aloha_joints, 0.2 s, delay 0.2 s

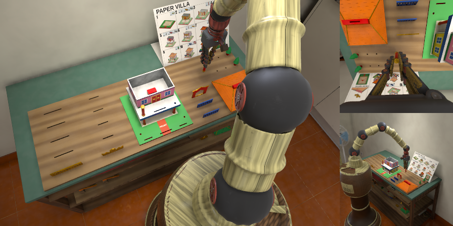R joints 53 31 28 81 0 39 -28, 415 -507 179, 0 -1 -100, 42 91 -1, 13. Torso joints 332. Base. Camera 120 173 984, 27 -39 -88, -76 -65 6
[0.921, 0.550, 0.490, 1.409, -0.008, 0.674, -0.482, 0.10, 0.332, 0.000, 0.000, 0.000]

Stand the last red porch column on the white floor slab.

[0.821, 0.354, 0.557, 1.622, -0.003, 0.603, -0.387, 0.08, 0.332, 0.000, 0.000, 0.000]
